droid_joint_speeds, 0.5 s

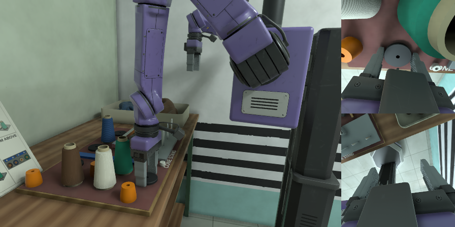R joints 150 64 59 127 -17 -118 97, 356 -231 315, 0 0 -100, 0 -100 0, 94. L joints 145 12 -4 138 -48 -10 46, 326 276 29, 0 0 -100, 4 -100 0, 60. Torso joints 736. Base. Camera 62 762 341, 37 -90 -23, -92 -38 3

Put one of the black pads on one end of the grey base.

[0.00, 0.00, 0.00, 0.00, 0.00, 0.00, 0.00, 0.00, 0.21, 0.09, 0.08, 0.06, 0.13, -0.24, 0.02, 0.46, 0.000, 0.000, 0.000, 0.000]
